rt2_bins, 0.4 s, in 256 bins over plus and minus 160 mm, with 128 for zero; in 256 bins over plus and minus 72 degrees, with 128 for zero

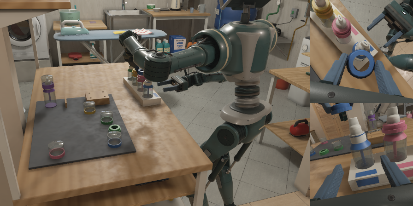R 321 198 81, 37 92 -8, 93 -38 -1, 70. L 342 322 194, 15 -55 -82, -97 -25 -1, 51. Base. Camera -602 1170 639, 64 -63 -44, -69 -72 3

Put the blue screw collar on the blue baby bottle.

0 128 128 128 128 128 128 92 127 124 129 127 128 126 164 128 128 128
